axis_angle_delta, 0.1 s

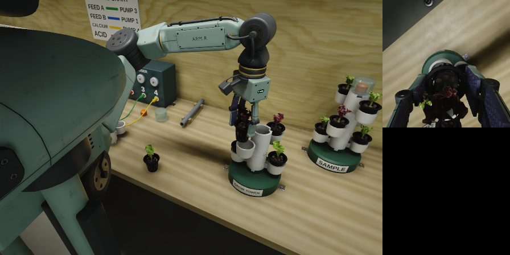R 525 -309 237, -1 1 -100, 72 70 0, 55. Base. Camera -35 -355 606, 77 28 -57, 33 -94 -1

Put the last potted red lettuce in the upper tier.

position: 0.0 -1.2 -0.5; rotation: -0.70 -0.13 0.71 0.7; gripper: 5.2
base: 0.0 0.0 0.0
